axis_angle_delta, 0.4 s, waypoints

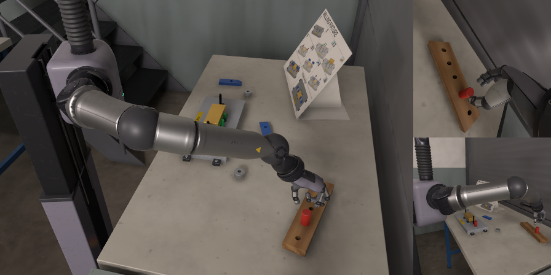R 622 -324 982, 0 0 -100, 99 -11 0, 33, tips 13 16 104, 20 62 105, 5 62 105, -8 34 55. Base. Camera 386 -980 1700, -1 79 -61, 100 -2 -4

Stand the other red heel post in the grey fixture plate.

position: 0.0 -0.4 -4.0; rotation: 0.15 -0.08 0.99 0.6; gripper: 3.3; thumb: 0.0 0.0 0.0; index: 0.0 0.1 0.0; middle: 0.0 0.0 0.0; ring: 0.0 0.0 0.0
base: 0.0 0.0 0.0
